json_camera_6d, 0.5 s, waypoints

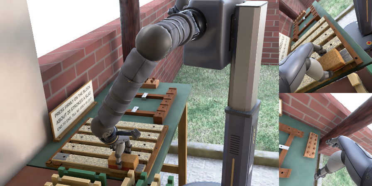R 137 -294 1700, 5 92 39, -83 -18 52, 96, tips 15 -12 123, 21 106 124, 4 106 125, -13 107 122, -28 104 102. L -59 240 1105, 5 92 40, -29 39 -87, 48, tips 15 -14 124, 24 -77 125, 7 -77 125, -10 -43 56, -22 -42 51. Base. Camera 691, -5 -92 -39
{"right": {"position": [0.137, -0.294, 1.700], "rotation": [-0.550, 0.353, -0.757, -0.834, -0.178, 0.523], "gripper": 0.096, "thumb": [0.015, -0.012, 0.123], "index": [0.021, 0.106, 0.124], "middle": [0.004, 0.106, 0.125], "ring": [-0.013, 0.107, 0.122], "little": [-0.028, 0.104, 0.102]}, "left": {"position": [-0.059, 0.240, 1.105], "rotation": [0.955, 0.072, -0.287, -0.292, 0.393, -0.872], "gripper": 0.048, "thumb": [0.015, -0.014, 0.124], "index": [0.024, -0.077, 0.125], "middle": [0.007, -0.077, 0.125], "ring": [-0.010, -0.043, 0.056], "little": [-0.022, -0.042, 0.051]}, "base": [0.000, 0.000, 0.000]}

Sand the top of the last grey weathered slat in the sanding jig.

{"right": {"position": [0.132, -0.293, 1.701], "rotation": [-0.550, 0.356, -0.756, -0.834, -0.175, 0.524], "gripper": 0.096, "thumb": [0.015, -0.012, 0.123], "index": [0.021, 0.106, 0.124], "middle": [0.004, 0.106, 0.125], "ring": [-0.013, 0.107, 0.122], "little": [-0.028, 0.104, 0.102]}, "left": {"position": [-0.273, 0.231, 1.174], "rotation": [0.954, 0.070, -0.291, -0.295, 0.389, -0.873], "gripper": 0.032, "thumb": [0.019, -0.059, 0.109], "index": [0.022, -0.055, 0.120], "middle": [0.006, -0.055, 0.118], "ring": [-0.010, -0.043, 0.056], "little": [-0.021, -0.042, 0.051]}, "base": [0.000, 0.000, -0.001]}
